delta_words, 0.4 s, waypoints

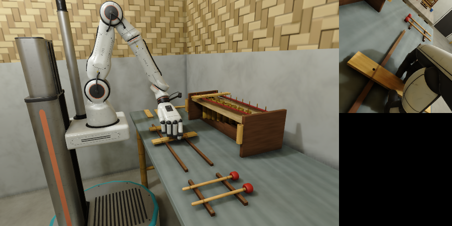R 8 424 932, 0 100 0, 37 0 -93, 20, tips 24 38 155, 24 96 157, 9 62 105, -14 57 94, -30 55 84. Base. Camera 434, -1 29 96, 100 4 0

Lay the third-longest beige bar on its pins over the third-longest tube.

R right 0 close 17t502522491i504479490m500499494r500500495l500500496 B500500500
